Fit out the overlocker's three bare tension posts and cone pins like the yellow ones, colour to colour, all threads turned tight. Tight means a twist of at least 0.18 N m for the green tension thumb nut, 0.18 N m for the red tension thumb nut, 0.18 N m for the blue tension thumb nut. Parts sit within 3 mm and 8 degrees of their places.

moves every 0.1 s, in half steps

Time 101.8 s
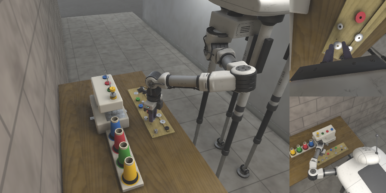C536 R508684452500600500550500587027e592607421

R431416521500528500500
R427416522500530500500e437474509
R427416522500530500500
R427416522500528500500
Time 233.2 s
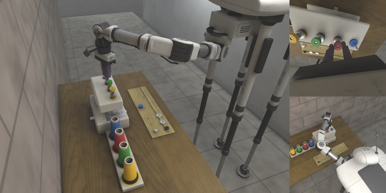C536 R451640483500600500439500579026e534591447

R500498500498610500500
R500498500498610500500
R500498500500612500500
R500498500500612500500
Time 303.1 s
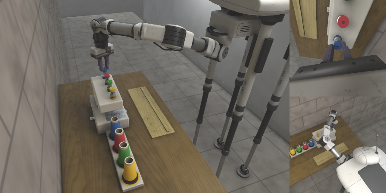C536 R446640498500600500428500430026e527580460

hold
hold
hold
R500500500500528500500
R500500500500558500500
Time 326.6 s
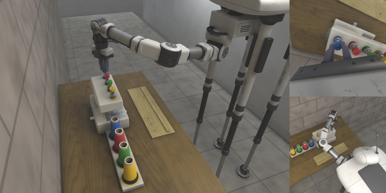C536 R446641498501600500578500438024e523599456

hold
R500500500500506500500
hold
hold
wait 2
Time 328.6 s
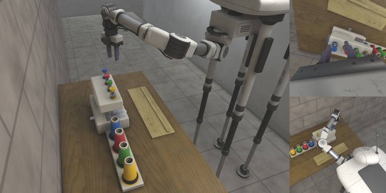C536 R461624503500600500577500436050e530588452

R556468521
R535478513
R518490506
R506498501
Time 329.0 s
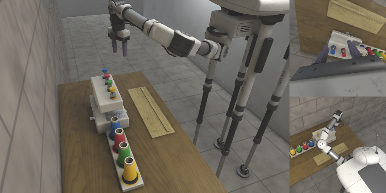C536 R467620505500600500577499436060e534584450

hold
hold
hold
hold
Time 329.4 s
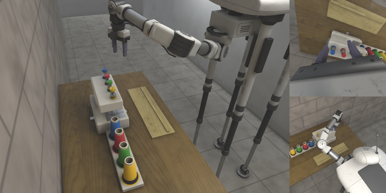C536 R467621505501600500577499436060e534584450

hold
hold
hold
hold
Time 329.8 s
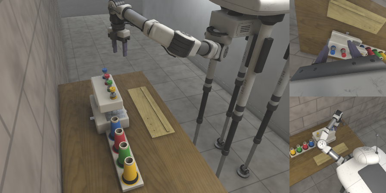C536 R467621505501600500577499436060e534584450

done
